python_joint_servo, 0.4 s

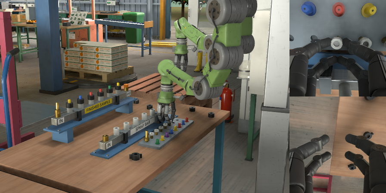R joints 40 -4 76 38 125 141 -5, 433 -496 204, 0 0 -100, 0 100 0, 28, tips 18 -22 147, 18 21 147, -18 21 147, -18 -21 147. L joints -41 -2 25 78 136 125 79, 384 -65 37, 0 0 -100, 13 99 0, 15, tips 19 14 146, 18 -17 146, -18 -6 143, -18 6 143. Torso joints 789. Base. Camera -148 1669 633, 34 -91 -26, -94 -35 0
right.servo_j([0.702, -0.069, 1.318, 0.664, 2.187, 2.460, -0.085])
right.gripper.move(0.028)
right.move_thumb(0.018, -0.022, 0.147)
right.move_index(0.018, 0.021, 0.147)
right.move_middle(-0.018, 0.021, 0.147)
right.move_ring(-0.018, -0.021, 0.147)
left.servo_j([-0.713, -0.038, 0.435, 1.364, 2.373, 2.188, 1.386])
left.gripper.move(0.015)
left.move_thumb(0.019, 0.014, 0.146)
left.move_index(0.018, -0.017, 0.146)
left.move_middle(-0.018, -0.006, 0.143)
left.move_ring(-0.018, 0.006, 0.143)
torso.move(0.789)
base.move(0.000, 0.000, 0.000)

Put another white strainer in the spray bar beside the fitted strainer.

left.servo_j([-0.709, -0.050, 0.486, 1.377, 2.318, 2.274, 1.328])
left.gripper.move(0.001)
left.move_thumb(0.019, 0.004, 0.142)
left.move_index(0.018, -0.002, 0.140)
left.move_middle(-0.018, 0.002, 0.140)
left.move_ring(-0.018, -0.002, 0.140)
